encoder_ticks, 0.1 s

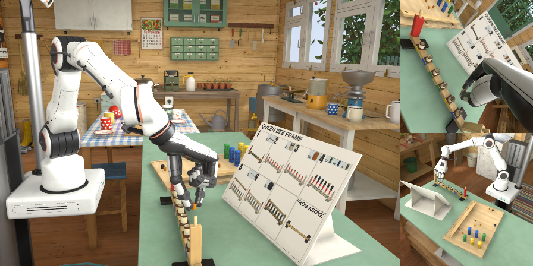R joints 59 24 87 21 75 -129, 493 -459 123, 8 -16 -98, 88 47 0, 0, tips 21 52 176, 23 80 178, 9 63 95, -14 59 84, -31 58 76. Torso joints 397. Base. Camera 386 -1229 486, 15 96 -23, 99 -15 1
2717,2321,3033,2283,2900,585,0,21,52,176,23,80,178,9,63,95,-14,59,84,-31,58,76,397,0,0,2048

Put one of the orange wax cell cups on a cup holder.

2750,2401,2927,2242,2974,526,0,22,57,175,24,76,177,9,62,95,-14,58,85,-30,58,77,397,0,0,2048
